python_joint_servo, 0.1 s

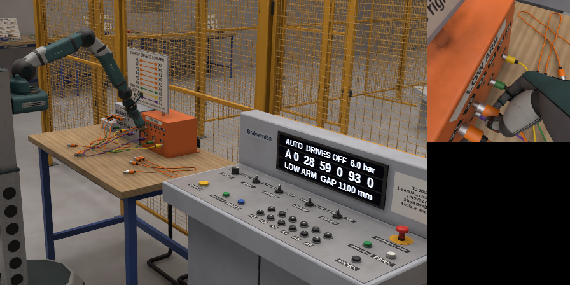R joints 7 59 93 7 99, 670 -44 982, 44 55 -71, 0 -80 -61, 7, tips 16 31 124, 16 61 125, 7 46 63. Torso joints 867. Base. Camera -905 -2778 1824, 58 76 -28, 80 -60 2
arm.servo_j([0.122, 1.035, 1.623, 0.122, 1.724])
arm.gripper.move(0.007)
arm.move_thumb(0.016, 0.031, 0.124)
arm.move_index(0.016, 0.061, 0.125)
arm.move_middle(0.007, 0.046, 0.063)
torso.move(0.867)
base.move(0.000, 0.000, 0.000)

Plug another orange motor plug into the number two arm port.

arm.servo_j([0.122, 1.034, 1.623, 0.122, 1.725])
arm.gripper.move(0.000)
arm.move_thumb(0.016, 0.041, 0.122)
arm.move_index(0.017, 0.051, 0.121)
